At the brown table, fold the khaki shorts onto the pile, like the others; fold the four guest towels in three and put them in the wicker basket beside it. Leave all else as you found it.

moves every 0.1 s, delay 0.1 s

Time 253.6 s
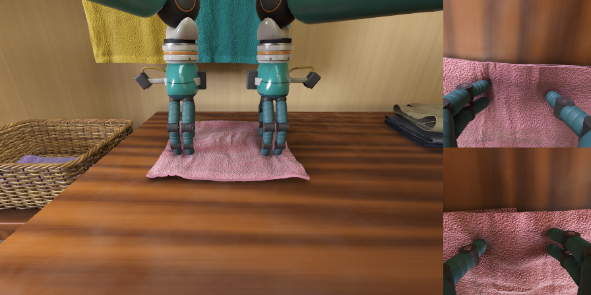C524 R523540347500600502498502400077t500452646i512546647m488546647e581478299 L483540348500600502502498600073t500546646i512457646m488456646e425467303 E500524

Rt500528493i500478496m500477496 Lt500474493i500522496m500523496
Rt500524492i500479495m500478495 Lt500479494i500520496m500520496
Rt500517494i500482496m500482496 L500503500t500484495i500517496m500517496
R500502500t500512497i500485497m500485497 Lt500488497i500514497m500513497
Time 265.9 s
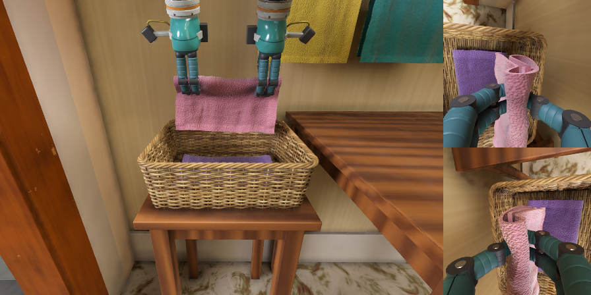C524 R524519374501593537499537407004t500490643i512510645m488511646e578468300 L484519375501593536502464593005t500513643i512491644m488491644e428458303 E500524

R501519513504500500500 L502518513504501500500
R501517512504500500500 L501517512504501500500
R501517510503500500500 L500517511503500500500
R500517509503500500500 L500517510503499499500
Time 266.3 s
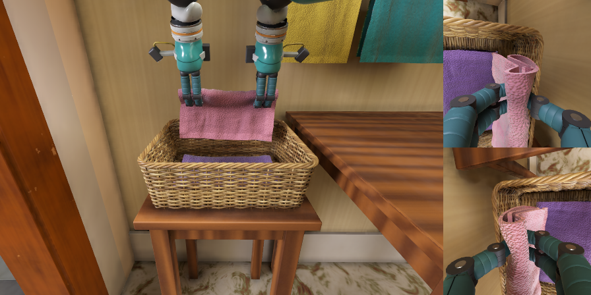C524 R524527380501591542498542409004t500490643i512510645m488510646e576472301 L485527380501591542503458591005t500513643i512491644m488491644e431463304 E500524

R500516509503500500500 L500516509503500499500
R500516509503500500500t500519490 L500516508503500500500
R501516508 L500515508
R501515507502500500500 L500515507502500500500
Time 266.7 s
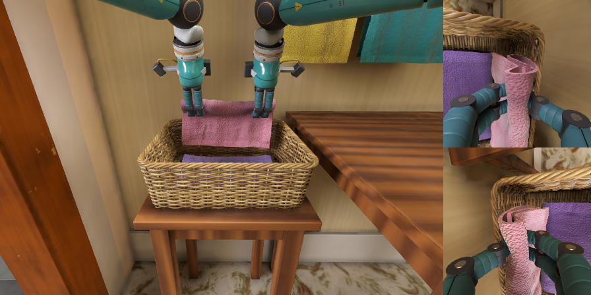C524 R524534384501589545498545411004t500490643i512510645m488510646e574476301 L485534384501589545502455589005t500513643i512491644m488491644e433468304 E500524

R500513505 L500514505
R500513502 L500513502
R500511499 L500511499
R500510496499500500500 L500510496
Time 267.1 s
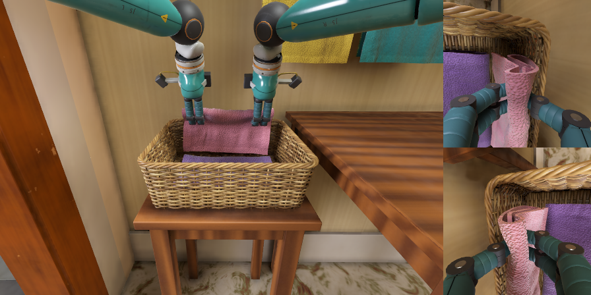C524 R524540385501589546498546411004t500490643i512510645m488510646e572480301 L485540386501589546502454589005t500513643i512491644m488491644e436472304 E500524

R500509493 L500509493499500500500
R500508490498500500500 L500509490498500500500
R500508489497500500500 L500508489497500500500
R500509489497500500500 L499508489497500500500
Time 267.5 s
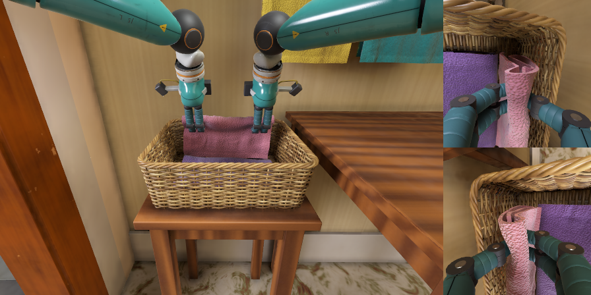C524 R524544382501590544498544410004t500490643i512510645m488510646e573482300 L485544383501590544502456590005t500513643i512491644m488491644e434473304 E500524

R500509488497500500500 L499509489497500500500
R500509488497500500500 L500510488497500500500
R500510488497500500500 L500510488497500500500
R500511487496500500500 L500510487497500500500
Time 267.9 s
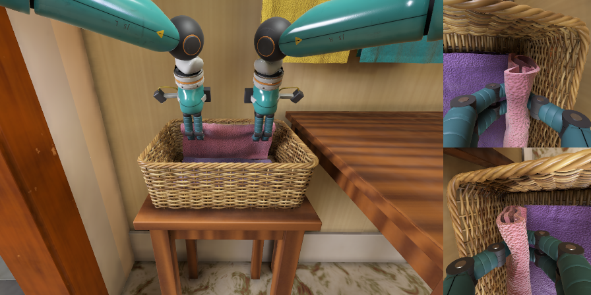C524 R524548377501591540498540409004t500490643i512510645m488510646e575483299 L485548377501592540502460592005t500513643i512491644m488491644e432475304 E500524

R500511487496500500500 L500510487496500500500
R500510486496500500500 L500510486496500500500
R500510486496500500500m500482492 L500510486496500500500
R500510486497500500500 L499510486496500500500
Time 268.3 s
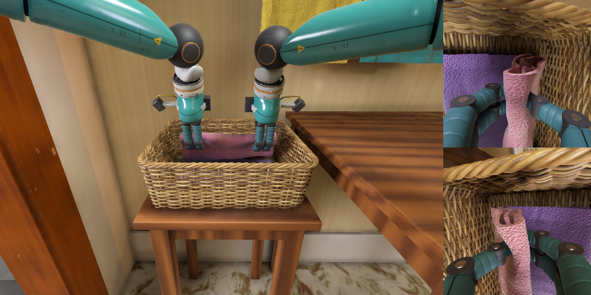C524 R524553371500594535498535406004t500490643i512510645m488511646e576485298 L485553372501594535502465593005t500513643i512491645m488491645e431476303 E500524

R500509487497500500500 L499508487497500500500
R500507488497500500500 L500507488497500500500
R500505488497500500500 L500506488497500500500
R500505488496500500500 L500505488497500500500
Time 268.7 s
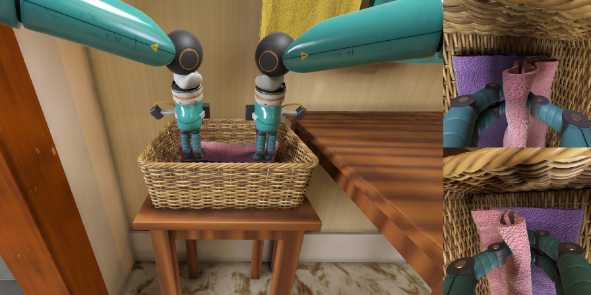C524 R524556365500595531498531405004t500490643i512510645m488511646e578487298 L484556366501595531502469595005t500512643i512491645m488491645e429478303 E500524

R500505489 L500504488497500501500
R500504489497500500500 L500504488497500500500
R500504489497500500500 L499504489497500500500
R499503490497500500500 L499503491497500500500e498497500
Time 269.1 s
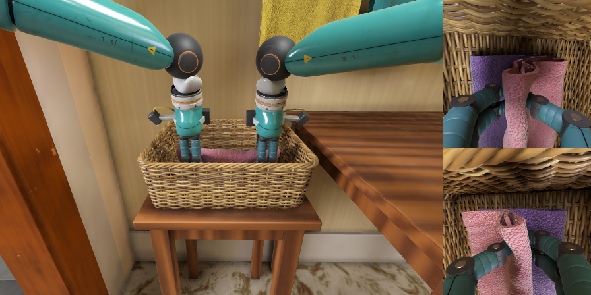C524 R524558360500596527498527404003t500490643i512510645m488511646e580488297 L484558361501596527502473596005t500512643i512491645m488491645e427478303 E500524

R500502492 L500502493
R500501494499501500500i500483492 L501501494499500500500
R500501497
R500501499499500500500 L500501499499500500500
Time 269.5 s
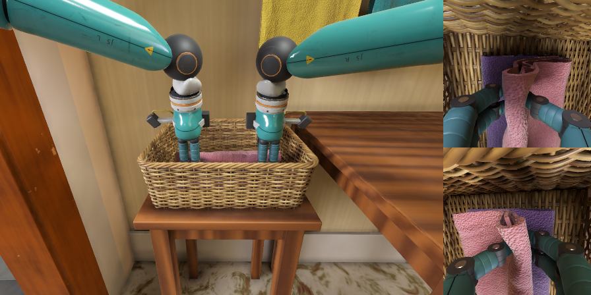C524 R524559357501597524498524403003t500490643i512510645m488511646e581489296 L484559358501597525502475597005t500512643i512490645m488490645e426477303 E500524

hold
L500500500
Ri500484493 Lt500481491
Rt500508495i500493496m500492495 Lt500491496i500506497m500505497
R500500499t500489501i500511500m500510499 L500500499t500510501i500488501m500488501
R500500498t500475502i500523501m500522500 L500500498t500523503i500476502m500476502
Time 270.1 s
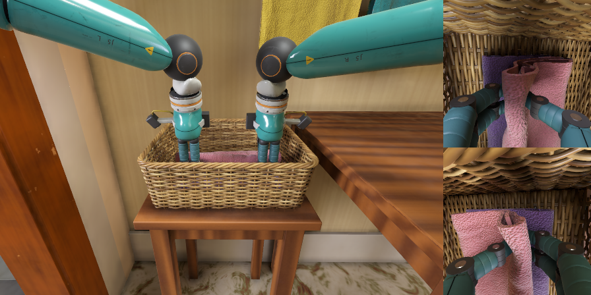C524 R524559357500597524498524403004t500490643i512511646m488511646e581489296 L484559358501597524502476597005t500512643i512490645m488490645e426477303 E500524

R500499498t500472503i500525501m500525501 L500500498t500525502i500474501m500475501
R500499498 L500500498t500519501
R500500498t500492500i500508500m500509500 L500500498t500507500i500492500m500492500
R500500498t500499500m500502500 L500500498m500498500
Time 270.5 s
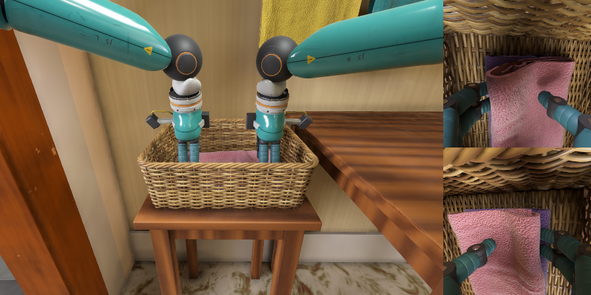C524 R524559356500597524498524403055t500463645i512535646m488535646e582489296 L484559357501597524502476597056t500537645i512464646m488465646e426477303 E500524

R500500498 L500500498499500500500i500501500
R500499498499500500500 L500499497i500501500
R500500498
R500499498 L500499498
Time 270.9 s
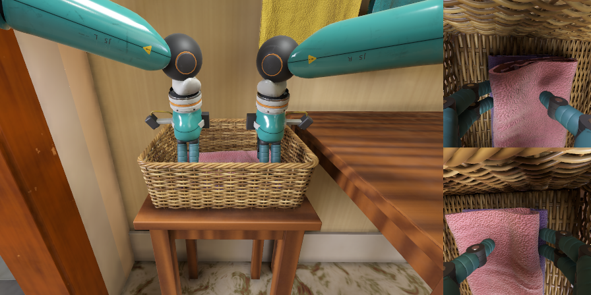C524 R524559355501597523498523403056t500463645i512536646m488536646e582489296 L484559355501597523502477597057t500537645i512464647m488464646e426477302 E500524

hold
R500499499
R500499500499500500500 L499499500499500500500
R500496500 L499496500
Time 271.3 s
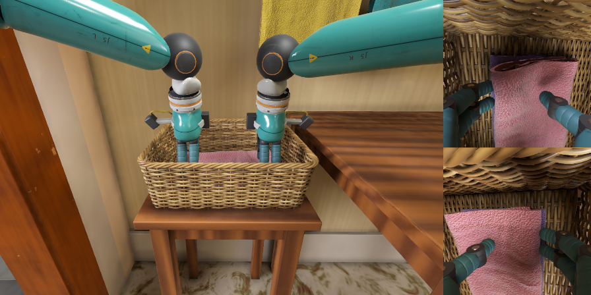C524 R524559354501597523498523403056t500463645i512536646m488536646e582488296 L484559355501597523502477597056t500537645i512464647m488464646e425477302 E500524

R500494500 L500493500
R500491501 L500491500499500500500
R500488501499500500500 L500489501
R500486501 L500486502
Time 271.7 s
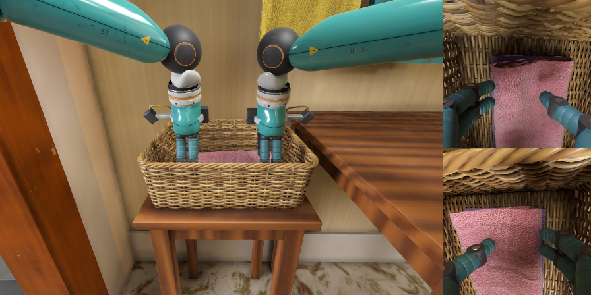C524 R524555355501598522498522402056t500463645i512536646m488536646e582487296 L484556355501598522502478598056t500537645i512464647m488464646e425476303 E500524

R500485501 L500485501499500500500
R500484501 L500484500
R500483502 L500483501500500500500
R500480503500500501500 L500481503
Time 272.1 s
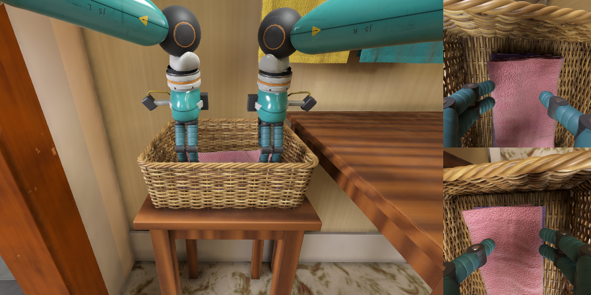C524 R524550355500598521498521402056t500463645i512536646m488536646e583484297 L484550355501598521502479598056t500537645i512464647m488464646e424472303 E500524

R501477504501500501500 L499478504501500499500
R503474505502500502500 L498474505502500498500
R503472506502499502500 L497471506502500498500
R503471506502499502500 L496471507502501498500
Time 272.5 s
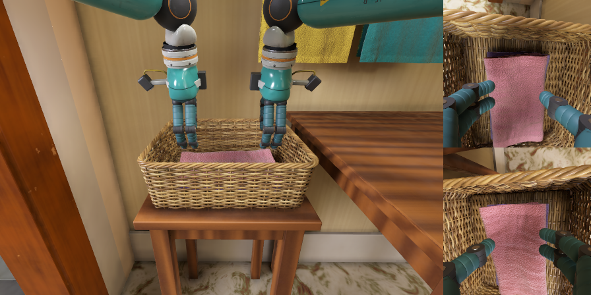C524 R525538357498597523498523403056t500463645i512536646m488536646e585479297 L483539357503597523502477597056t500537645i512464647m488464646e422468303 E500524

R503471507502500502500 L497472507502501498500
R503473507502500502500 L497473507502500498500
R503477506502499502500 L497476506502500498500
R502481505502499502500 L498480505502501498500
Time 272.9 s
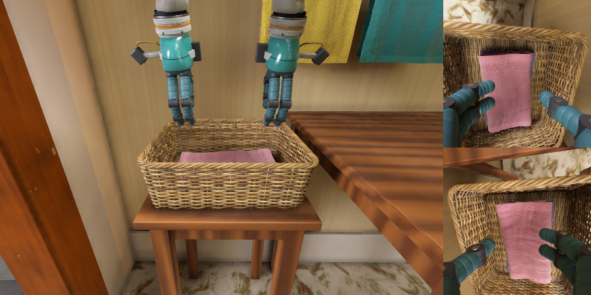C524 R526526360495596526498526404056t500463645i512536646m488536646e587474297 L482527360506596526502474597056t500537645i512464647m488464646e419462302 E500524

R502485503 L499485503
R501492502 L499492501
R500497501
hold
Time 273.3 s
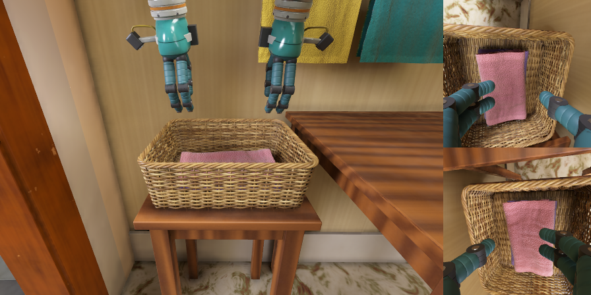C524 R526521361494596527498527404056t500463645i512536646m488536646e588471297 L481521362507596527502473596056t500537645i512464647m488464646e418459301 E500524

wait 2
B500497500
B500492500
B500488500
B500484500
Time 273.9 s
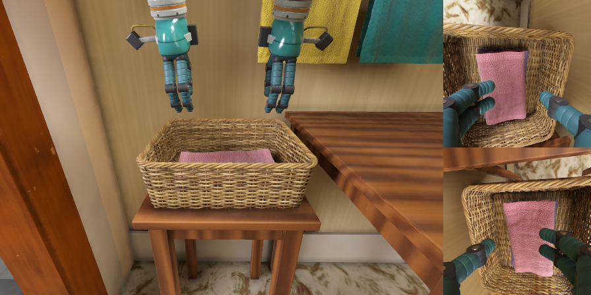C524 R526521361494596527498527404056t500463645i512536646m488536646e588471297 L482521362508596527502473596056t500537645i512464647m488464646e418459301 E500524

B500481499
B500477499
B500474499
B500471500
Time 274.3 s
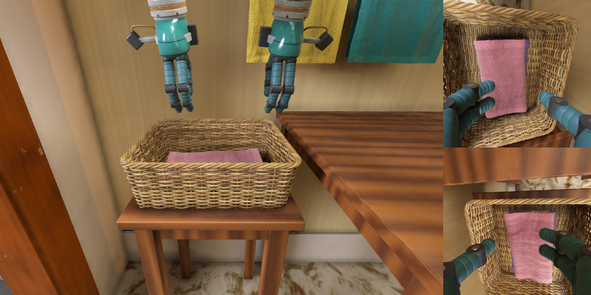C524 R526521361494596528498527404056t500463645i512536646m488536646e589471297 L482521362507596527502473596056t500537645i512464647m488464646e419459301 E500524

B500469500
B501467500
B501465499
B500463499
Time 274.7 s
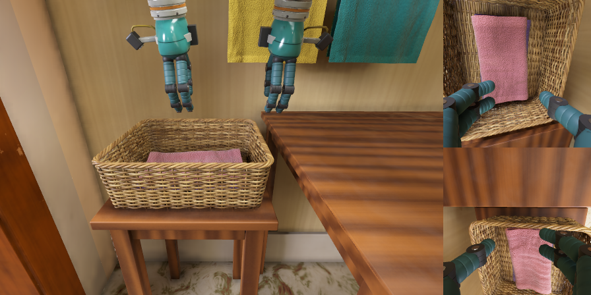C524 R526521361494596528498527404056t500463645i512536646m488536646e588471297 L481521362507596527502473596056t500537645i512464647m488464646e418459301 E500524

B500462499
B500462499
B500462499
B500462499
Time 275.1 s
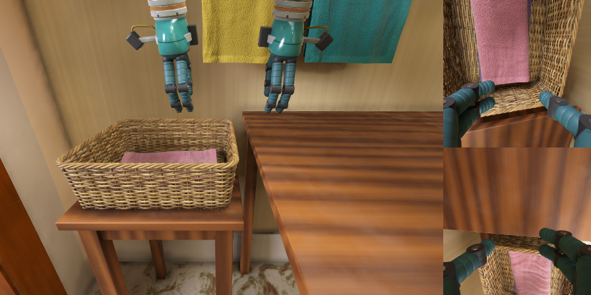C524 R526521361494596528498527404056t500463645i512536646m488536646e588471297 L481521362507596527502473596056t500537645i512464647m488464646e418459301 E500524

B500463500
B500463500
B500465499
B500467499
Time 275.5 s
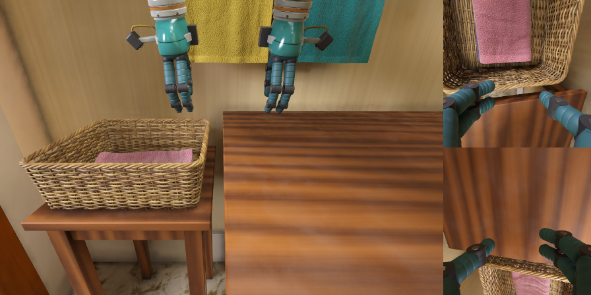C524 R526521361494596528498527404056t500463645i512536646m488536646e590471297 L481521362507596527502473596056t500537645i512464647m488464646e420459301 E500524

B501469499
B501472500
B500475500
B500478499
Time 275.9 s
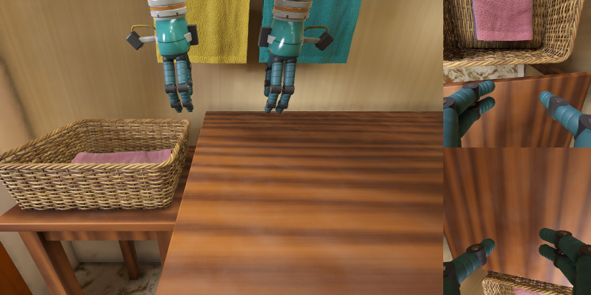C524 R526521361494596528498527404056t500463645i512536646m488536646e588471297 L481521362507596527502473596056t500537645i512464647m488464646e418459301 E500524

B500481499
B500485500
B500489500
B500493500
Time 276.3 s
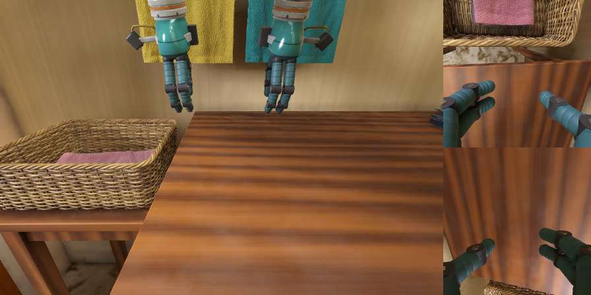C524 R526521361494596527498527404056t500463645i512536646m488536646e588471297 L481521362507596527502473596056t500537645i512464647m488464646e418459301 E500524

hold
hold
hold
R499499501502499502500t500493500i500507500m500507500 L498499501502501499500t500507500i500493500m500493500
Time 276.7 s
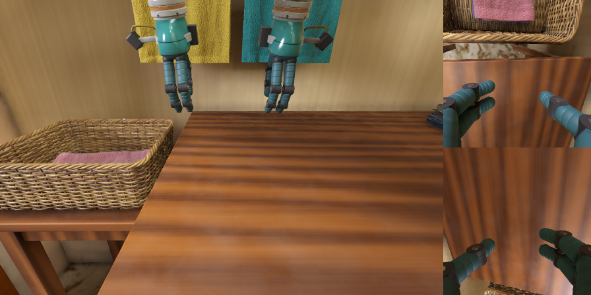C524 R526521361494596528498527404056t500463645i512536646m488536646e588471297 L481521362507596527502473596056t500537645i512464647m488464646e418459301 E500524

R498497502505498503500t500488500i500512500m500512500 L497497503505502498500t500512500i500488500m500488500
R497496503507496504500 L495496503506503497500
R496496504507495506500 L494496503507503496500t500506500
R496497505508495507500 L493495504508503495500
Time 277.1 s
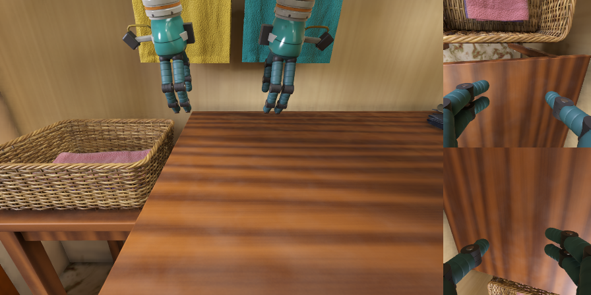C524 R525520362489594533500533406074t500454645i512545647m488545647e590472296 L480520363511594532504467594075t500547646i512455647m488455647e414459300 E500524

R495496505509495507500 L494494505509504495500m500499500
R496495506510494507500 L493494505510505495500
R495494506511493508500 L492495505511506495500
R495495506512492508500 L491494506512506495500
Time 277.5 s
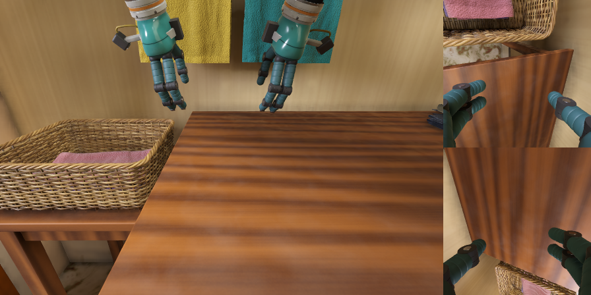C524 R523518365477587544503546411079t500451645i512547646m488547646e596474293 L478518365520588543507455589079t500548646i512453647m488452646e406460296 E500524

R494494507513491507500 L491493507512506495500
R494494507513491507500 L491493507512506495500
R494494507513491507500 L491494507513507496500
R494495507513491506500 L491494507513507496500
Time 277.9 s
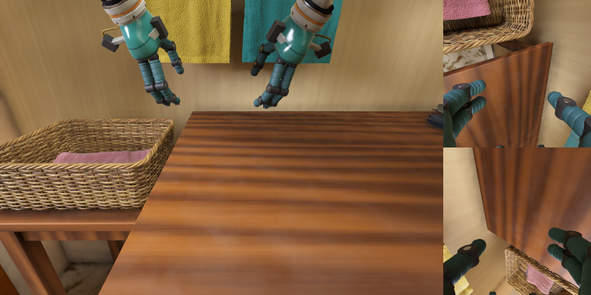C524 R520515368461574555508562422079t500451645i512547646m488547646e602478289 L474515368530577556510439578079t500548646i512452647m488452646e397462292 E500524

R494494508514491505500 L491494507513507496500
R493494508514492504500 L491494507514507497500
R493495507514492503500 L491494507514507497500
R493496507514492503500 L491495507513507498500e488504490
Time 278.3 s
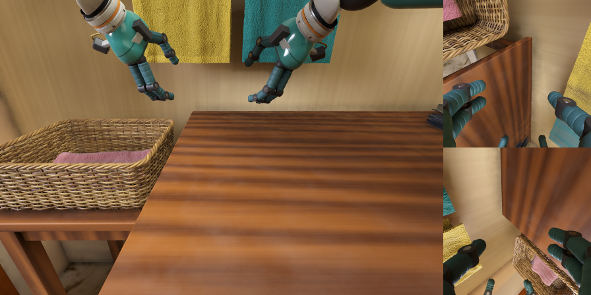C524 R518512371449558563512577438079t500451645i512547646m488547646e605482286 L471512372541563566514424563079t500548646i512452647m488452646e389465286 E500524

R494496508513493502500 L491495507513506499500e490504491
R494496507513494501500 L491495507513506499500
R493496507513495500500 L492496507512506499500
R493498507512496499500 L492498507512505500500
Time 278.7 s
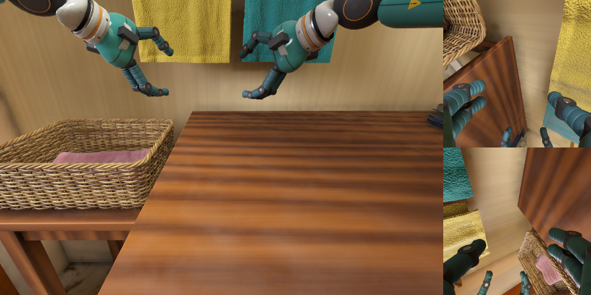C524 R514509375441544568515589456079t500451645i512547646m488547646e605486285 L467509375549548573518413545079t500548646i512452647m488452646e385467282 E500524

R493496507512497498500 L492496507512504501500
R493497507513498498500 L491496507512504501500
R493497507513498498500 L491496507513505501500
R493498507513497497500 L492497508514505501500e497525493
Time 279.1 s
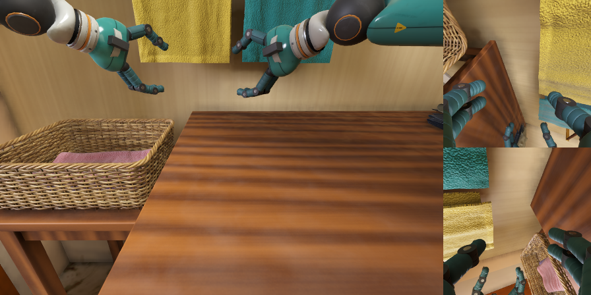C524 R511507378438532572519595474079t500451645i512547646m488547646e603491285 L464507378554535577521406528079t500548646i512452647m488452646e382473280 E500524

R493497508514497497500 L491497508514504502500e499527494
R492498508515498497500 L491497508514504502500e500525494
R492498508515498497500 L491497508514504502500e501522495
R492497508514498497500e486521498 L490498508514504503500
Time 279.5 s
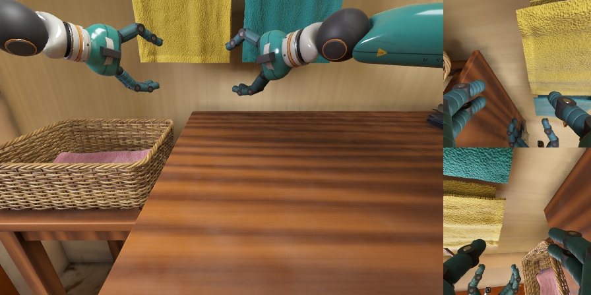C524 R508506381437520575524597495079t500451645i512547646m488547646e600497285 L460505381559521578525403507079t500548646i512452647m488452646e381482277 E500524

R492498508514498497500e484522498 L491497508514504503500
R492498508513498497500e484519498 L491497508514503503500e504514499
R493498507513499497500 L492498508513503503500e504510501
R493497507513499497500 L492497508513502503500e505506502
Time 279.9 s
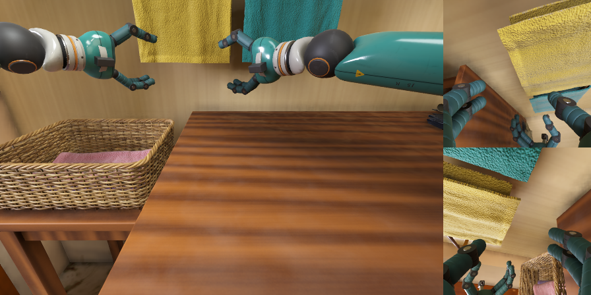C524 R505505385435507576529595516079t500451645i512547646m488547646e593505285 L456504385563507577529406485079t500548646i512452647m488452646e382489276 E500524

R494499507512499497500 L493497507512502503500e505504503
R494497507511499497500 L493497506511502502500e505502504
R494500506510500498500 L493500506510502502500e505501505
R495497505510500498500 L494497506510502502500e505500506
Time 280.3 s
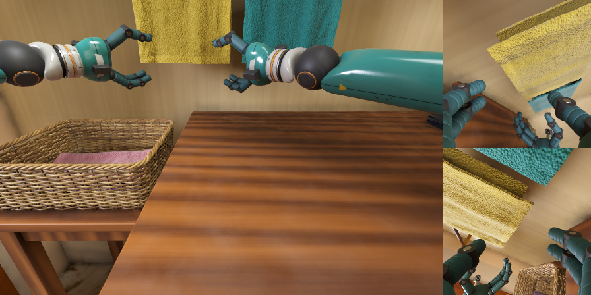C524 R502504388434497575533589533079t500451645i512547646m488547646e588508285 L453503388565496575532411467079t500548646i512452647m488452646e384491277 E500524

R496499504508500498500 L495499505508501502500e505500505
R497498504507500498500 L497499504507501502500
R497498503505500499500 L497498503505501502500
L498501501502500501500
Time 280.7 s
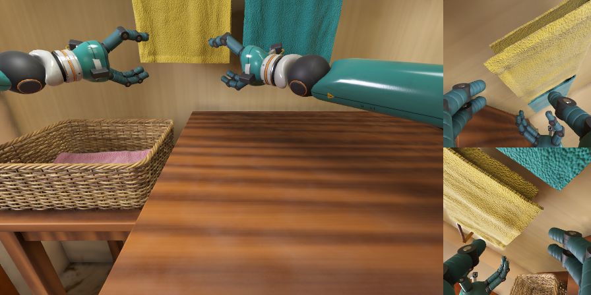C524 R501502390434489574535583544079t500451645i512547646m488547646e583510286 L451502390567488573534417455079t500548646i512452647m488452646e387491279 E500524

R499499501501500500500 L499499500501500500500
L500500500
hold
hold
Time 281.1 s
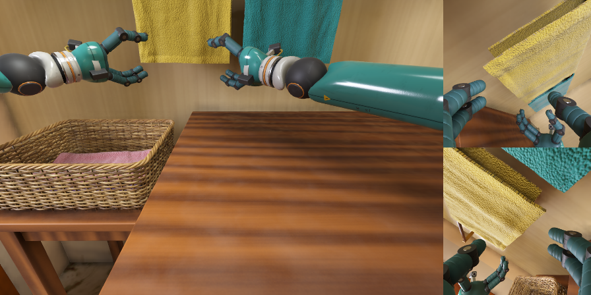C524 R500502391434487574536581546079t500451645i512547646m488547646e582511286 L450502390568487572534419453079t500548646i512452647m488452646e387491280 E500524

R501500502 L501500503
R501499505 L501500505
R501499509 L500500508e506495507
R500499510 L500500510e507493509
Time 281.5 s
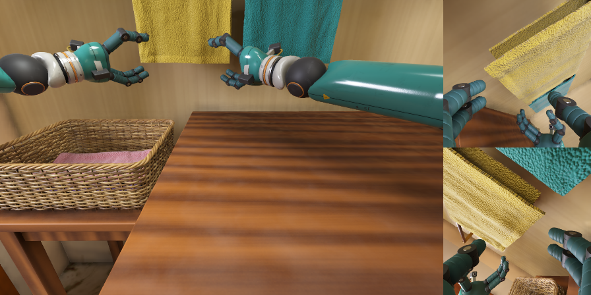C524 R500502392434487574536581546079t500451645i512547646m488547646e582510286 L451502392568487572534419453079t500548646i512452647m488452646e388491281 E500524

R500498511 L500500511e509495509
R501498512 L500500511
R501496513e495484510 L500499512
R501499512 L501502511
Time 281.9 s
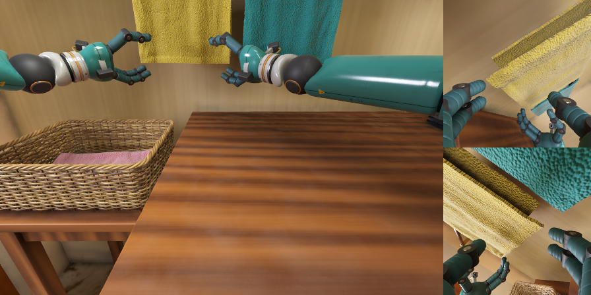C524 R500501397434487574536581546079t500451645i512547646m488547646e579506290 L451502397568487572534419453079t500548646i512452647m488452646e392489285 E500524

R501498512500500500500 L501500511e510495509
R501498510 L501499510e510493509
R501498508 L500499508e508496506
R500498506e496490505 L500500506e506499504
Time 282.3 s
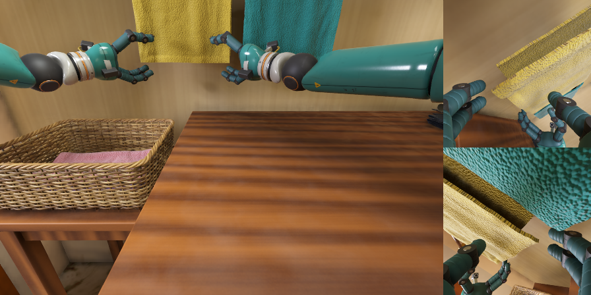C524 R501500402434487574535582546079t500451645i512547646m488547646e577500293 L451501401568487572534419453079t500548646i512452647m488452646e397487289 E500524

R500499503e498493503 Le504500502
hold
hold
L500500500
Rt500505500i500495500m500495500 Lt500496500i500504500m500504500
